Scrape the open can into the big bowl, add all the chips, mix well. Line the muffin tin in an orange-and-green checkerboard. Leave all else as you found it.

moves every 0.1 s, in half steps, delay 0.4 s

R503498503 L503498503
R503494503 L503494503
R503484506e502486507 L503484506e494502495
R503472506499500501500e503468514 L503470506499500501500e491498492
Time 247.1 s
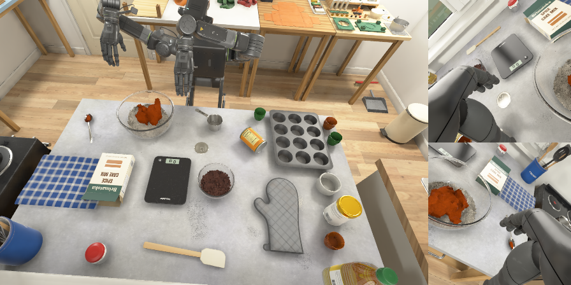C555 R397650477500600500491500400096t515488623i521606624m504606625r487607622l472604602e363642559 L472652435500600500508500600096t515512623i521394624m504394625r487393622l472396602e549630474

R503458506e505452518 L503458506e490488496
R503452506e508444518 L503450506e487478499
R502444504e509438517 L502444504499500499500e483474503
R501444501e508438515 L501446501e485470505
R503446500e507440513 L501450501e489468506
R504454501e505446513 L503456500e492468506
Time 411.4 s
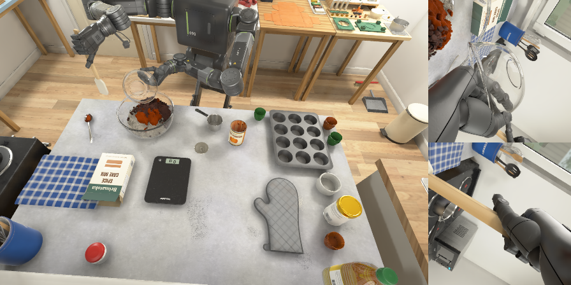C555 R367622444403524495508510401000t565598576i523544558m505545553r487542547l472538545e365620528 L429647444433438459525430567000t518464624i526451624m502452623r488454619l472451609e528653441

hold
hold
hold
hold
hold
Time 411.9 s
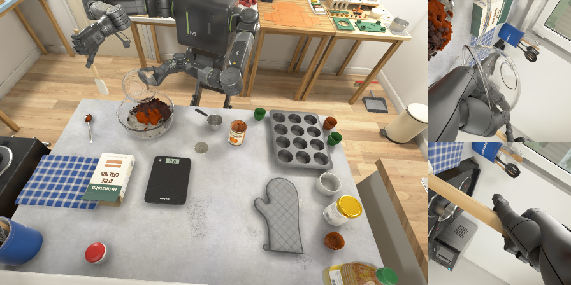C555 R367622444403524495508510401000t565598576i523544558m505545553r487542547l472538545e365620528 L429647444433438458524429567000t515463624i521449624m502452623r488454619l473452609e527652441

hold
hold
hold
hold
hold
hold
hold
hold
Lt497468484
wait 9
Lt496468484i498518491m503509496
hold
Lm501508497
Lm497506498r501502499
hold
Lt497469484m500508495
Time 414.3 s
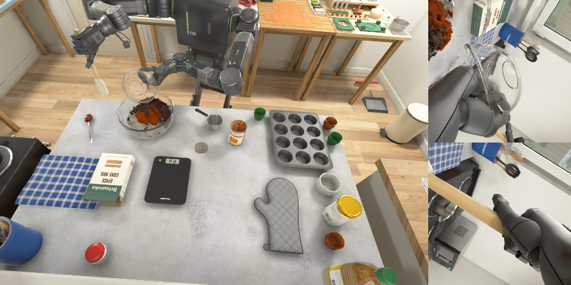C555 R367622444403524495508510401000t565598576i523544558m505545553r487542547l472538545e365620528 L429647444433438458524429567000t515463624i521449624m508451624r488453620l473452609e527652441

hold
hold
hold
Lt498469484m499507496
hold
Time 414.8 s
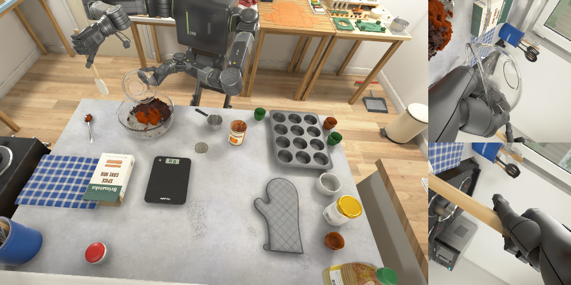C555 R367622444403524495508510401000t565598576i523544558m505545553r487542547l472538545e365620528 L429647444433438458524429567000t514463624i521449624m506451625r488453620l473452609e527652441

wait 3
L507496490510496518500
L511496480522490538500
L513496474530486547500
L513494474530486547500
L512494473530486547500
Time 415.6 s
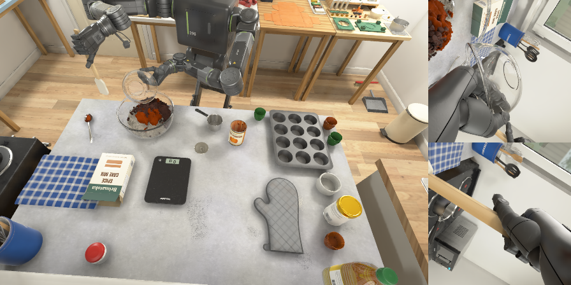C555 R367622444403524495508510401000t565598576i523544558m505545553r487542547l472538545e365620528 L429647444434438458524429566000t514463624i521449624m505451624r488453620l473452609e527653441

L512494473530486547500
L512494473530486547500e481526520
L513492474531486546500
L515490473530486547500t499469484i498517491r501504498
L515490473530486547500
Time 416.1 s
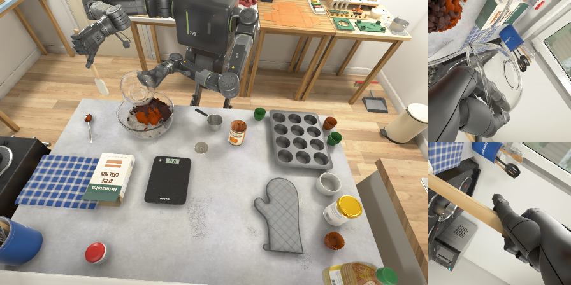C555 R367622444403524495508510401000t565598576i523544558m505545553r487542547l472538545e365620528 L433647436466432435545427552000t514463624i521449624m505451624r488452620l473452609e524664447

L519492468527484547500
L522492465525484549500
L530494460520482552500t500468485i498515493r500506497
L536494457517480552500
L542496452514478552500
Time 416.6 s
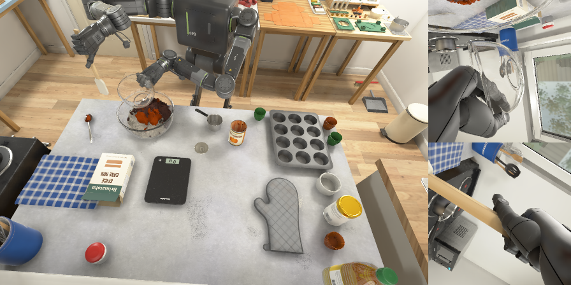C555 R367622444403524495508510401000t565598576i523544558m505545553r487542547l472538545e365620528 L437646428500446416567437540000t514463624i522450624m505450625r488451620l473452609e520669452

L545494449511478552500t501469485r502507496
L551498446507476551500e506506503
L556498443503472549500e508504500
L561500442500470550500e508504500
L563500439500470550500
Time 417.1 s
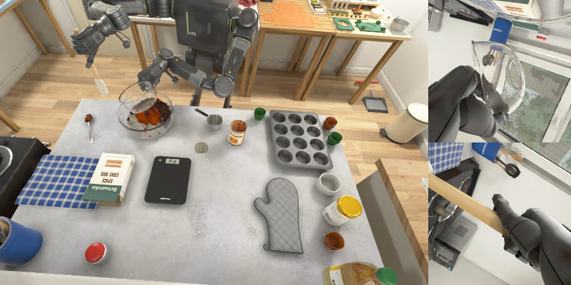C555 R367622444403524495508510401000t565598576i523544558m505545553r487542547l472538545e365620528 L446646417533468411582463544000t513463624i519450624m505450625r487450621l473452609e520674456

L563504439500470550500
L566508439500470550500t503468485i501513494m500507497r501509495
L566514439499470551500
L566516439499470551500
L566522439500470550500
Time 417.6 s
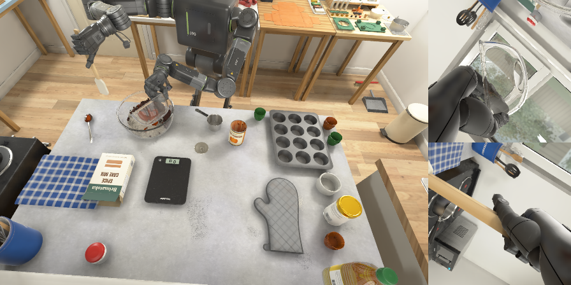C555 R367622444403524495508510401000t565598576i523544558m505545553r487542547l472538545e365620528 L460648402562492422578495563000t513464624i519451624m505450625r488449621l473452609e521675456

L567526437500470550500
L567532437500470550500e505494494
L567536437500470550500e507494493
L570542437500470550500e507494493
L569546439500470550500t505468485i502512494r501510494e505494494
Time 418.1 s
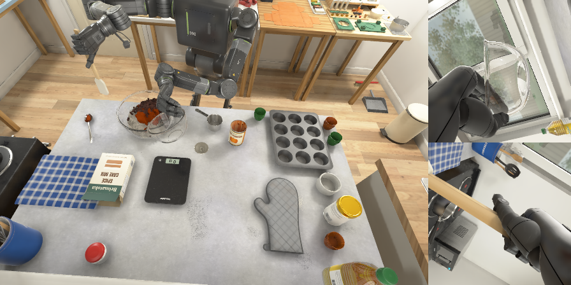C555 R367622444403524495508510401000t565598576i523544558m505545553r487542547l472538545e365620528 L477654387577523441555523581000t513464624i517451624m505450625r488448621l473452609e522675456

L570546437499470551500
L570544437497470550500
L573546437499470548500
L568542443498472545500
L544528465498482531500
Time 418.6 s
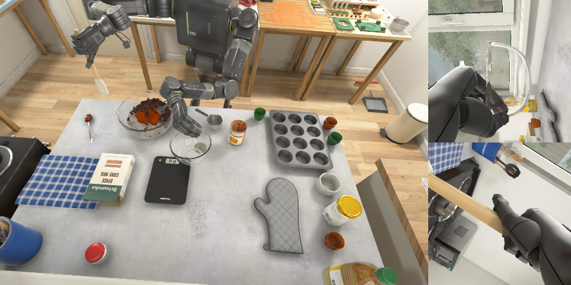C555 R367622444403524495508510401000t565598576i523544558m505545553r487542547l472538545e365620528 L493666372573556462519537591000t513464624i517451624m505451625r488448621l473452609e524674454

L519508488498492514500
hold
Lt505468485i502513493r501508495
L500494503
Lt505468485i500512494m499506497r501507496
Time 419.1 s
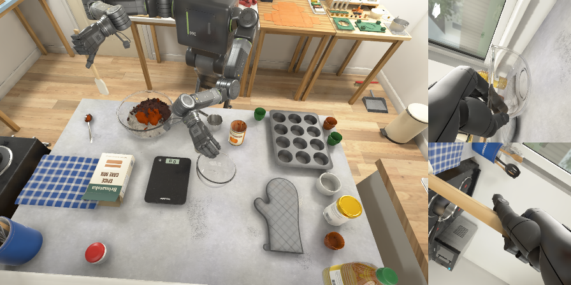C555 R367622443403524495508510401000t565598576i523544558m505545553r487542547l472538545e365620529 L507678359556579477485537592000t513464624i517451624m505451625r488449620l473452609e525671452

Lt505467484i496507496
hold
Lt507468484i499511495m501505497r500507496
hold
hold
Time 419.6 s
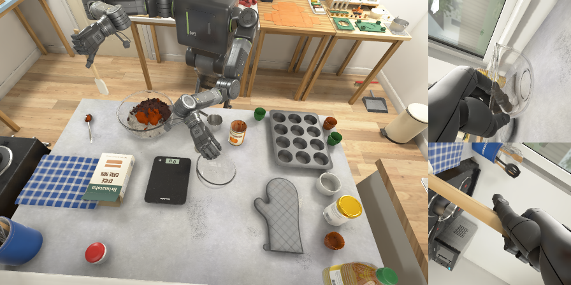C555 R367622444403524495508510401000t565598576i523544558m505545553r487542547l472538545e365620529 L506678360556579477485537592000t513464624i522451624m504451625r488448619l473452609e525671452

hold
hold
hold
hold
hold
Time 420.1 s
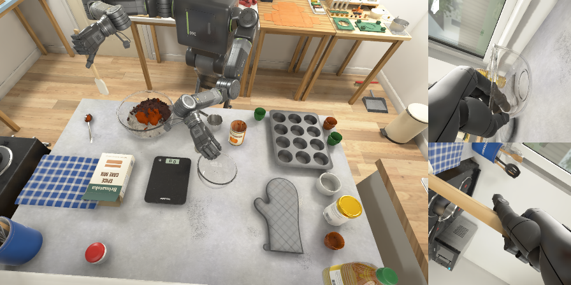C555 R367622444403524495508510401000t565598576i523544558m505545553r487542547l472538545e365620529 L506678360556579477486537592000t514464624i522451624m504451625r487448619l473452609e525671452

hold
Lt508468485m500506497
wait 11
Lt509468484i497512494r502507496
hold
hold
hold
hold
hold
L504524504500506486500
L509552505501514473500
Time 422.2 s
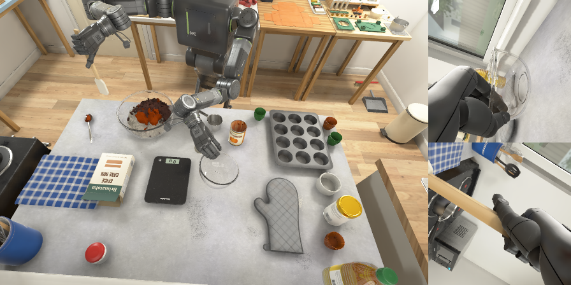C555 R367622444403524495508510401000t565598576i523544558m505545553r487542547l472538545e365620529 L506678360556579477486537592000t515463624i517450624m504451625r489449618l473452609e525671452

L512574508500516465500
L511570505499516466500
L510566507499514472500t507469485i503513494r500505497
L509558505499512477500
L507544504498508487500
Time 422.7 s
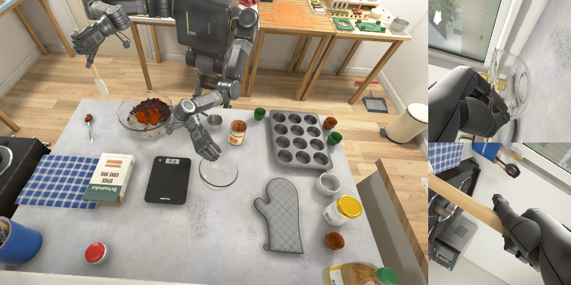C555 R367622444403524495508510401000t565598576i523544558m505545553r487542547l472538545e365620529 L508686360565571473497538593000t515463624i517450624m504451625r489449618l473452609e528675454

L503532503i495510496m501507496
L501520501
L500520503
L501512501497500500500t504469485i499512494
hold
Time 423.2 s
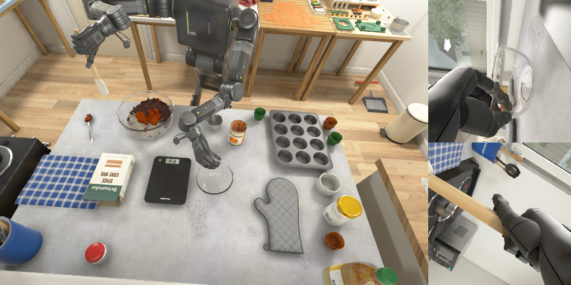C555 R367622444403524495508510401000t565598576i523544558m505545553r487542547l472538545e365620529 L509699360574559467512537592000t517464624i524451624m504450625r488447619l473452609e531680457

L503496503
L503496503
hold
L504498501500500500500t502477491i500510496m500506497r500504498
Lt501492498i500503499m500502499r500501499
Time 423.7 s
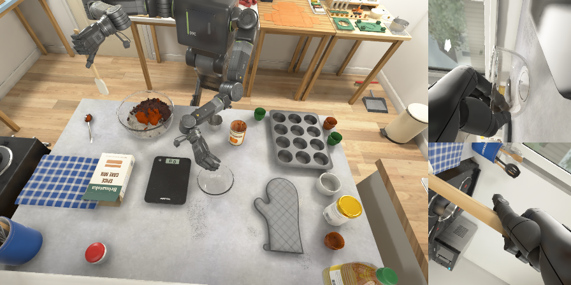C555 R367622444403524495508510401000t565598576i523544558m505545553r487542547l472538545e365620529 L509702360574559467512537592000t517463624i520450624m504450625r488448618l473452609e530680458

L501498501t500501500i500499500m500499500r500499500
L501498501t500501500m500499500l500498500
Lt500501500i500498500m500498500r500498500l500497500
Lt500502500i500498500m500498500r500498500l500496500
Lt500505499i500494500m500492500r500494501l500493500
Lt499510500i500486500m500486500r500486502l499484501
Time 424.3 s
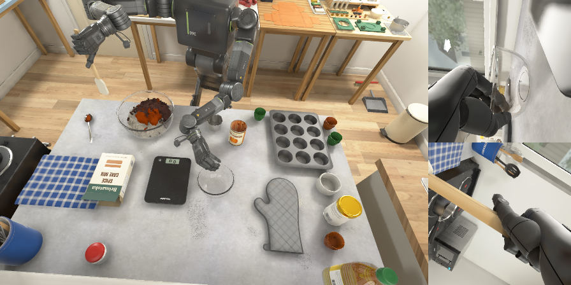C555 R367622444403524495508510401000t565598576i523544558m505545553r487542547l472538545e365620529 L509702360574559467512537592001t517465624i520448625m504449626r488446619l473452609e530680458

Lt499514500i500480499m500487499r500486502l499481501
Lt499514501i500477499m500487500r500484502l500481500
Lt499508500i500480498m500488500r500488501l501489500
Li501490500r500493500l500492499
Li501502501r500499500
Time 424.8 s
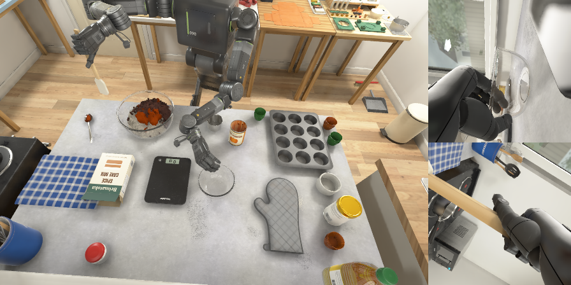C555 R367622444403524495508510401000t565598576i523544558m505545553r487542547l472538545e365620529 L509702360574559467512537592020t516472624i520437625m504438625r488436620l473439610e530680458

Li500507502
Li500507501
hold
hold
hold
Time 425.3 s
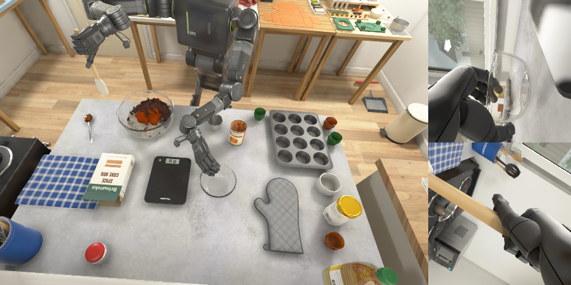C555 R367622444403524495508510401000t565598576i523544558m505545553r487542547l472538545e365620529 L509702360574559467512537592046t515482624i521419624m504424625r488423621l472422609e530680458

R531472496500522500500 L504470496
R559448493500542500500 L504444490
R573448489500544500500e563434389 L504430490
R566466488500534500500e560392433 L506438497
R547476497500530500500e561358470 L502440504501502499500
